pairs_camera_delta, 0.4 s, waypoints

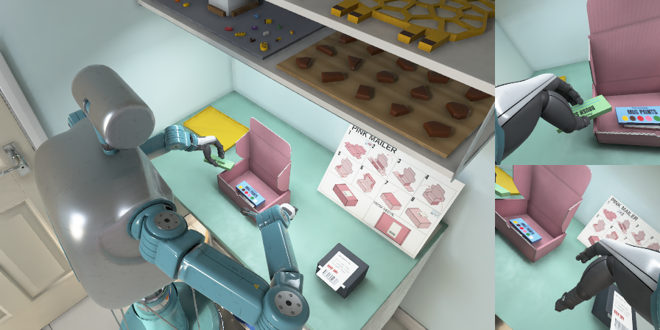R 98 194 1203, -11 60 79, 63 -57 52, 93, tips 15 -8 124, 21 97 127, 4 101 125. L -111 -20 1447, 41 74 54, -40 68 -62, 30, tips 15 -24 124, 21 -67 125, 4 -73 126. Base. Camera 1962, -3 -69 -73

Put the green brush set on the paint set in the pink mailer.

R: position x=+0 y=+0 z=+0 grip=+1 thumb thumb_x=+0 thumb_y=-1 thumb_z=+0 index index_x=+0 index_y=+4 index_z=-2 | L: position x=+57 y=+54 z=-47 rotation rx=+0.3 ry=+16.4 rz=+17.6 grip=-15 thumb thumb_x=+3 thumb_y=-29 thumb_z=-10 index index_x=-1 index_y=+17 index_z=-6 middle middle_x=+0 middle_y=+13 middle_z=-5 | base forward=+0 left=+0 turn_left=+0.0
